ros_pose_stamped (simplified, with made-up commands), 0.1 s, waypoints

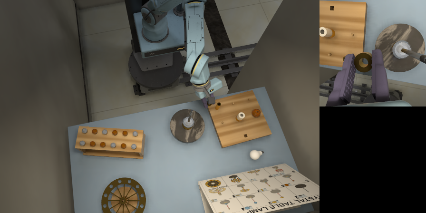R 683 97 1008, 55 18 -82, 31 -95 0, 23. Base. Camera 996 -148 1947, -35 6 -94, 21 98 -2
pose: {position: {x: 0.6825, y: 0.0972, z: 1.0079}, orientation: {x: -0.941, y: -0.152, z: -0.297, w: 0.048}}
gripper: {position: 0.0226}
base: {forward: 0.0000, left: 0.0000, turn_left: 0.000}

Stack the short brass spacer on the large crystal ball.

pose: {position: {x: 0.6893, y: 0.0564, z: 1.0315}, orientation: {x: -0.943, y: -0.127, z: -0.304, w: 0.041}}
gripper: {position: 0.0000}
base: {forward: 0.0000, left: -0.0004, turn_left: 0.000}
